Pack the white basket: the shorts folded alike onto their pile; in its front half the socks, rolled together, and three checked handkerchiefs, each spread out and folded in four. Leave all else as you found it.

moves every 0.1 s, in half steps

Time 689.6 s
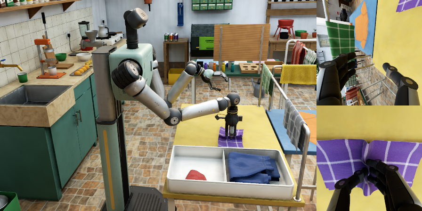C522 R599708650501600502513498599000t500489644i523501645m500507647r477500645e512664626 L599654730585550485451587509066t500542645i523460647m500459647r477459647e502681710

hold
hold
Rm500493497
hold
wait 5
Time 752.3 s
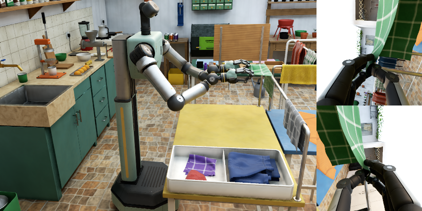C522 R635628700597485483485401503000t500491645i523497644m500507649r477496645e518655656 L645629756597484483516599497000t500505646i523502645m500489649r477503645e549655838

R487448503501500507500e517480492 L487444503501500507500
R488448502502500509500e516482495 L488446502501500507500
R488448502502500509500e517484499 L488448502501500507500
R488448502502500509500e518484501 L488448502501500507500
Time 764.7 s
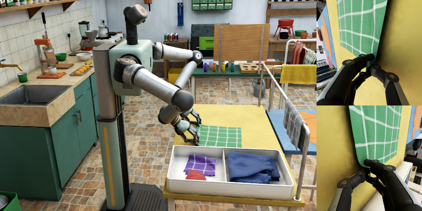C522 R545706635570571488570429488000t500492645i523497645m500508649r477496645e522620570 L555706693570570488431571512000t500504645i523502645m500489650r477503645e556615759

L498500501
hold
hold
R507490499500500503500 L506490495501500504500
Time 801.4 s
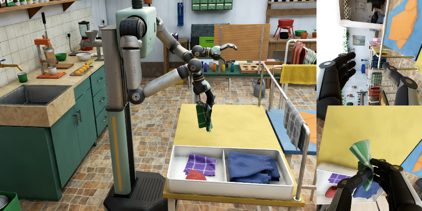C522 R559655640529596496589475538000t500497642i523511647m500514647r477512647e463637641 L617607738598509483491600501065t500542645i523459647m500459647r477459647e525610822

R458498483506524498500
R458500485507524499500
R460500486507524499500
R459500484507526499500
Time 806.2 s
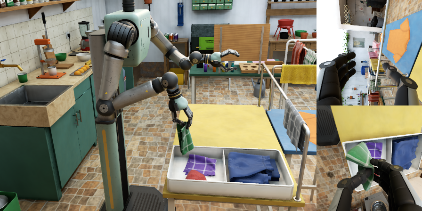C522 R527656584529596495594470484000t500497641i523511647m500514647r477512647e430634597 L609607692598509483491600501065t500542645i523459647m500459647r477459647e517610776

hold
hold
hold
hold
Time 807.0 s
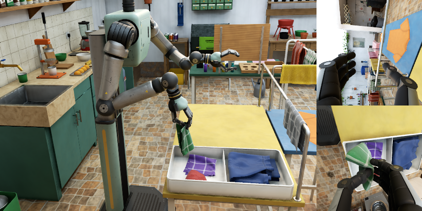C522 R526657584528596495595472484000t500497641i523511647m500514647r477512647e430634598 L609607692598509483491600501065t500542645i523459647m500459647r477459647e517610776

R477522485502492509500
R482522487500494510500
R487522487500494510500
R489522486500492510500
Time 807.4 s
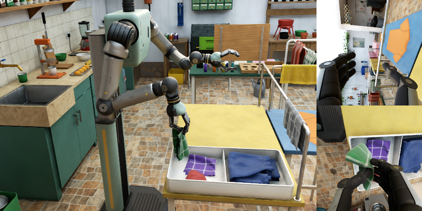C522 R522662580521598497597479489000t500497641i523511647m500514647r477512647e430635601 L609607692598509483491600501065t500542645i523459647m500459647r477459647e517610776

R491522489500494510500
R494522492500494510500
R495522494501492507500
R498522494501494507500
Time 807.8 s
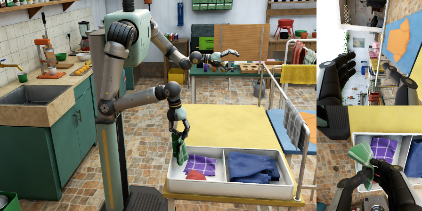C522 R521667579514599499599486494000t500497641i523511647m500514647r477512647e432635601 L609607692598509483491600501065t500542645i523459647m500459647r477459647e517610776

R499522496500494510500
R502522499500494513500
R509522498500496513500
R515522496500496510500
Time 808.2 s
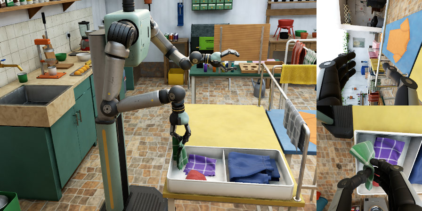C522 R522673578505600499600495498000t500497641i523511647m500514647r477512647e436636598 L609607692598509483491600501065t500542645i523459647m500459647r477459647e517610776

R519518495500498510500
R520512497500498510500
R522508495501500507500
R523504497501502504500
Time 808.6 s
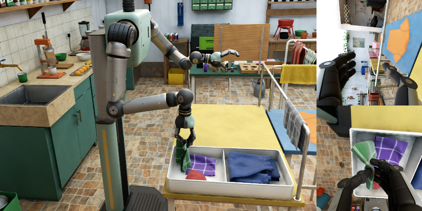C522 R526676577499600500600501500000t500497641i523511647m500514647r477512647e444637595 L609607692598509483491600501065t500542645i523459647m500459647r477459647e517610776

R525502496500502503500
R526504494500502503500
R527504496501504504500
R526504497501504504500
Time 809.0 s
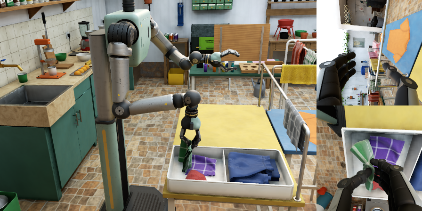C522 R533677576495600500600505497000t500497641i523511647m500514647r477512647e451637593 L609607692598509483491600501065t500542645i523459647m500459647r477459647e517610776

R525504496501502504500
R522506495500502503500
R522508495500504503500
R522510495500504503500
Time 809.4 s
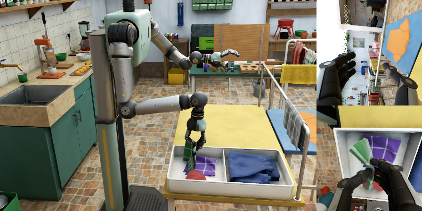C522 R538679575492600500600508495000t500497641i523511647m500514647r477512647e458637592 L609607692598509483491600501065t500542645i523459647m500459647r477459647e517610776

R522512495500504503500
R520516497500504503500
R520518497501504504500
R520516497501504504500
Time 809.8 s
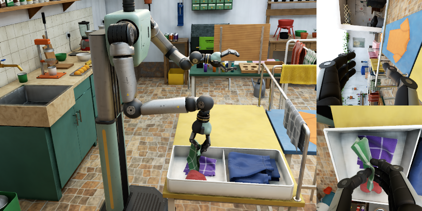C522 R543683574488599501599512492000t500497641i523511647m500514647r477512647e465636593 L609607692598509483491600501065t500542645i523459647m500459647r477459647e517610776

R519518495500504503500
R517518496500502503500
R509510498
hold
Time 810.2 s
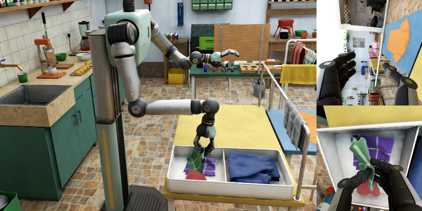C522 R547686573486599501599514491000t500497641i523511647m500514647r477512647e470635593 L609607692598509483491600501065t500542645i523459647m500459647r477459647e517610776

hold
hold
hold
hold
hold
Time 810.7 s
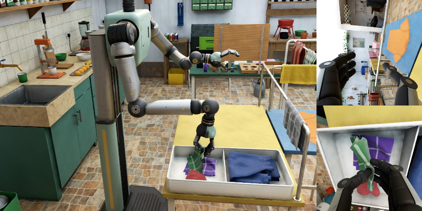C522 R547686573486599501599514491000t500497641i523511647m500514647r477512647e470635593 L609607692598509483491600501065t500542645i523459647m500459647r477459647e517610776

R504506499500504500500
R510514497
R512516496500504503500
R512516496500504503500
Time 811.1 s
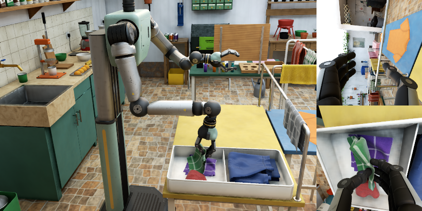C522 R549689573485599502598515488000t500497641i523511647m500514647r477512647e472635594 L609607692598509483491600501065t500542645i523459647m500459647r477459647e517610776

R512516498501504502500
R512516498501504502500
R512514496498504501500
R512516496498504501500
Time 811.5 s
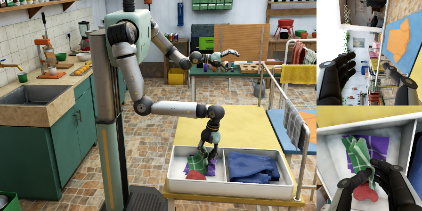C522 R552693572483599502597517485000t500497641i523511647m500514647r477512647e477634595 L609607692598509483491600501065t500542645i523459647m500459647r477459647e517610776

R512516498500504500500
R510516497500504500500
R510516497
R513516497
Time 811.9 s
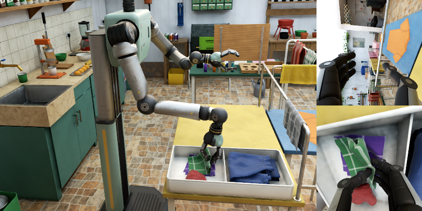C522 R555697572483598503597517483000t500497641i523511647m500514647r477512647e481633597 L609607692598509483491600501065t500542645i523459647m500459647r477459647e517610776

R512516498
R510516497
R506518498499500496500
R502518499499500493500
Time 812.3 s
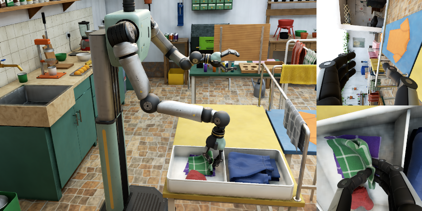C522 R558701571483599503597517483000t500497641i523511647m500514647r477512647e484632598 L609607692598509483491600501065t500542645i523459647m500459647r477459647e517610776

R498510501
hold
hold
hold
Ri500502500m500502500r500502500
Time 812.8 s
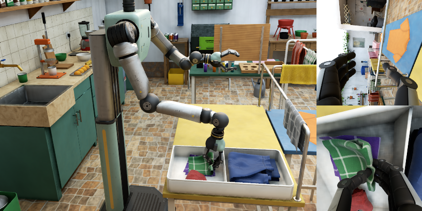C522 R558703571486599503597514483000t500497641i523511647m500514647r477512647e484632599 L609607692598509483491600501065t500542645i523459647m500459647r477459647e517610776

hold
Ri500502500m500502500r500502500
Ri500502500m500502500r500502500
Ri500502499m500502499r500502499
Ri500502499m500502499r500502499
Ri500502500m500502500r500502500
Rt500501499i500504500m500503500r500503500
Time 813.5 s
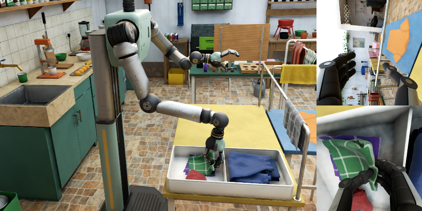C522 R558703571486599503597514483000t500502639i523515646m500520647r477516646e484632599 L609607692598509483491600501065t500542645i523459647m500459647r477459647e517610776

Rr500503500
Ri500504500r500503500
Ri500504501r500503500
Ri500504501r500504500
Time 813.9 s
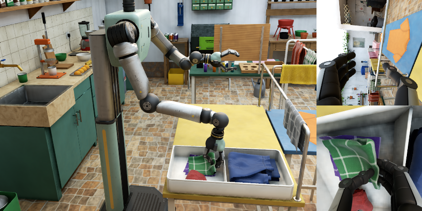C522 R558703571486599503597514483002t500503638i523519646m500523647r477519646e484632599 L609607692598509483491600501065t500542645i523459647m500459647r477459647e517610776

Ri500504501
Ri500503500r500503500
hold
hold
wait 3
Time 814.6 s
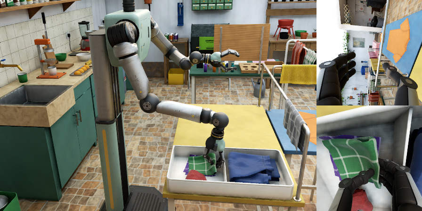C522 R558703571486599503597514483002t500503638i523523647m500523647r477523647e484632599 L609607692598509483491600501065t500542645i523459647m500459647r477459647e517610776

Re493502501
hold
hold
R499498498
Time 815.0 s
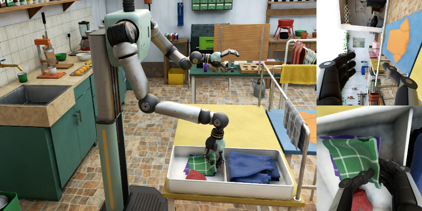C522 R558703571486599502597515483002t500503638i523523647m500523647r477523647e482633599 L609607692598509483491600501065t500542645i523459647m500459647r477459647e517610776

Re496502498
hold
R496500501499500493500
R496502501497500484500
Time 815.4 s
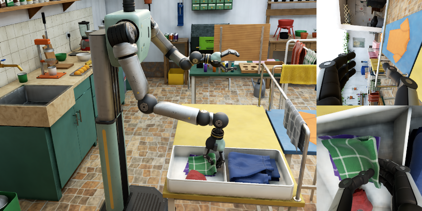C522 R558703571488599502598512482002t500503638i523523647m500523647r477523647e480634600 L609607692598509483491600501065t500542645i523459647m500459647r477459647e517610776

R494504502495500478500
R493502501496498475500
R494502499497498477500
R496504501497500477500e461508516
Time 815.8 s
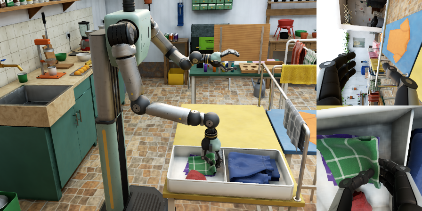C522 R557703571503600499598497483002t500503638i523523647m500523647r477523647e471637605 L609607692598509483491600501065t500542645i523459647m500459647r477459647e517610776

R496504501494500477500
R494504499496500475500
R496504501497500477500
R496502501497500477500
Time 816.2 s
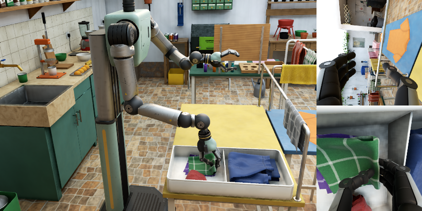C522 R557705571522597496596477483002t500503638i523523647m500523647r477523647e462638609 L609607692598509483491600501065t500542645i523459647m500459647r477459647e517610776

R496504501496500475500
R496504501496500475500
R497504500495500478500
R497504500495500478500
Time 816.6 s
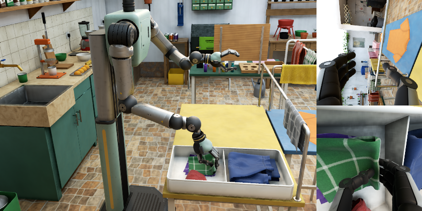C522 R557705571537593494591462484002t500503638i523523647m500523647r477523647e454639614 L609607692598509483491600501065t500542645i523459647m500459647r477459647e517610776

R497502500498500481500
hold
hold
R499500498499500498500
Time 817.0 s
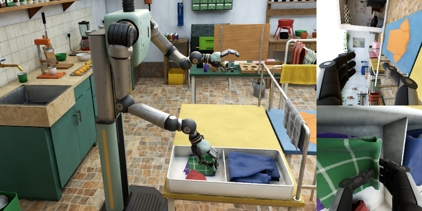C522 R557706571546588492587453484002t500503638i523523647m500523647r477523647e451639616 L609607692598509483491600501065t500542645i523459647m500459647r477459647e517610776

hold
hold
Ri500505501m500504500r500505501
hold
Rm500504500
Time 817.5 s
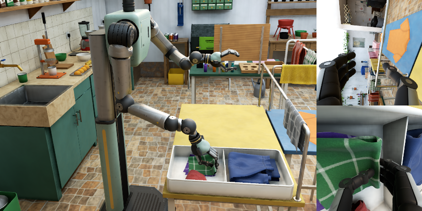C522 R557706571547588492587452485003t500503638i523525647m500524647r477525647e451639616 L609607692598509483491600501065t500542645i523459647m500459647r477459647e517610776

Ri500504500m500504500r500504500
Rm500504500
Ri500503500m500504500r500503500
Ri500503500m500504500r500504500
Ri500503500m500504500
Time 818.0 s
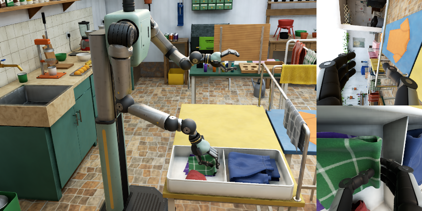C522 R557706571547588492587452485011t500503638i523531647m500532647r477532647e451639616 L609607692598509483491600501065t500542645i523459647m500459647r477459647e517610776

Ri500503500m500504500r500504500
Ri500503500m500504500r500504500
Ri500503500m500504500
Ri500503500m500504500r500504500
Ri500503500m500504500
R498490501i500503500r500503500
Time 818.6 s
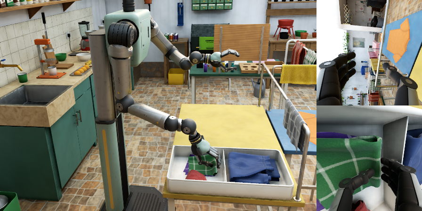C522 R557706571547588492587452485017t500503638i523535647m500537647r477537647e451639616 L609607692598509483491600501065t500542645i523459647m500459647r477459647e517610776

R500482500500500497500i500503500m500502500r500503500
Ri500503499r500502499
Ri500503499
hold
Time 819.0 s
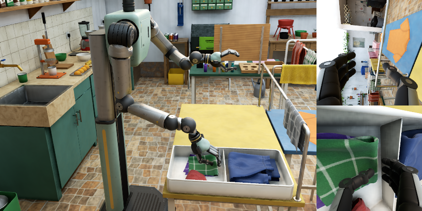C522 R557704571548587492586451485018t500503638i523539647m500539647r477539646e451639617 L609607692598509483491600501065t500542645i523459647m500459647r477459647e517610776

R497490500500500503500i500501500
R497480500501500507500
R496476501502500509500
R496476501502500509500
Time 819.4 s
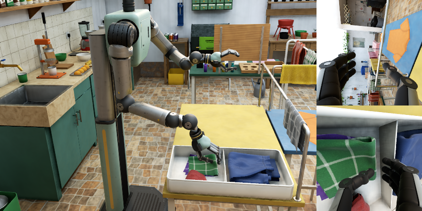C522 R557700571543590492588456484018t500503638i523539647m500539647r477539646e452639616 L609607692598509483491600501065t500542645i523459647m500459647r477459647e517610776

R494478502502500509500
R494480505502500512500
R495484509503500513500
R493486513504500515500
